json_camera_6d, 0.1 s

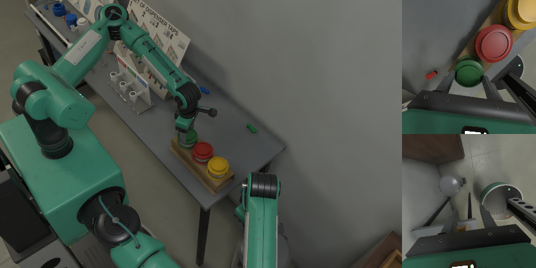R 143 256 1057, -4 60 80, -78 48 -40, 51. L -52 -5 1365, -4 60 80, -37 73 -57, 68. Base. Camera 1189, 4 -61 -79
{"right": {"position": [0.143, 0.256, 1.057], "rotation": [0.621, 0.641, -0.451, -0.783, 0.478, -0.398], "gripper": 0.051}, "left": {"position": [-0.052, -0.005, 1.365], "rotation": [0.927, 0.319, -0.197, -0.373, 0.734, -0.568], "gripper": 0.068}, "base": [0.000, 0.000, 0.000]}

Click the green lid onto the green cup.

{"right": {"position": [0.143, 0.256, 1.057], "rotation": [0.621, 0.641, -0.452, -0.783, 0.478, -0.397], "gripper": 0.051}, "left": {"position": [-0.051, -0.020, 1.344], "rotation": [0.927, 0.318, -0.197, -0.372, 0.734, -0.568], "gripper": 0.068}, "base": [0.000, 0.000, 0.000]}
